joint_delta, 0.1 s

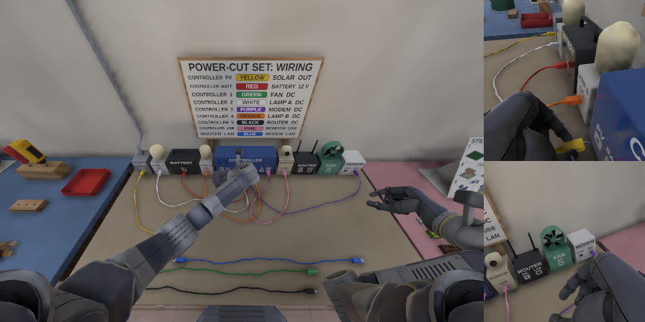R joints 44 21 27 125 50 -115 18, 358 -382 259, 45 56 -70, 78 -63 0, 9, tips 15 30 124, 15 64 125, 6 43 74, -10 40 66, -21 39 59. L joints -12 44 -40 50 -22 -95 148, 616 100 43, 57 6 -82, 10 -100 0, 2, tips 15 -34 124, 16 -57 125, 7 -45 63, -10 -43 56, -22 -42 51. Torso joints 608. Base. Head 0 46. Camera 113 -1 671, 70 0 -72, 0 -100 0

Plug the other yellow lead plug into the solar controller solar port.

Rt500500500i500500500m500500500r500500500l500499499 L501500500500500502498498t501494498i501505498m500500500r500500500l500500500 B500500500
